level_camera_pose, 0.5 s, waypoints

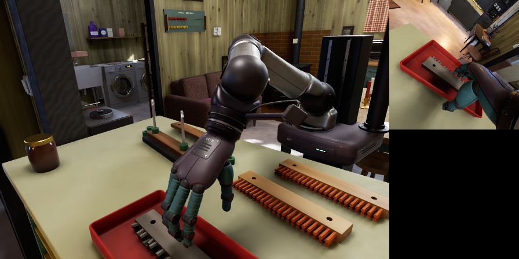R 9 275 318, -1 100 0, -70 -1 -72, 84, tips 15 -3 124, 21 97 125, 4 96 125, -13 97 122, -27 96 107. Base. Camera 1294, -1 35 94, 100 4 0
R502569330499600500430499428084t500500500i500500500m500500500r500500500l500500500 B500500500

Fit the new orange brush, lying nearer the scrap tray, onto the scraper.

R543573356500600500426500433085t500499500m500501500l500502499
